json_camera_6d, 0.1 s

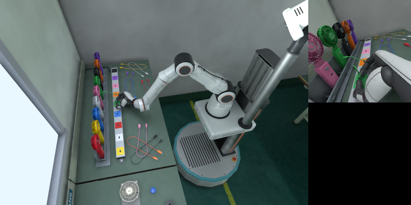R -297 10 1434, -79 42 44, -7 -77 63, 0, tips 25 51 153, 26 82 157, 9 63 91, -14 60 80, -31 59 73. Base. Camera 1137, -1 -64 -77
{"arm": {"position": [-0.297, 0.010, 1.434], "rotation": [-0.604, -0.472, -0.642, -0.065, -0.774, 0.630], "gripper": 0.000, "thumb": [0.025, 0.051, 0.153], "index": [0.026, 0.082, 0.157], "middle": [0.009, 0.063, 0.091], "ring": [-0.014, 0.060, 0.080], "little": [-0.031, 0.059, 0.073]}, "base": [0.000, 0.000, 0.000]}

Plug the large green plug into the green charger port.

{"arm": {"position": [-0.296, 0.011, 1.433], "rotation": [-0.603, -0.473, -0.642, -0.065, -0.773, 0.631], "gripper": 0.007, "thumb": [0.025, 0.045, 0.155], "index": [0.025, 0.088, 0.156], "middle": [0.009, 0.062, 0.104], "ring": [-0.014, 0.058, 0.090], "little": [-0.029, 0.055, 0.082]}, "base": [0.000, 0.000, 0.000]}
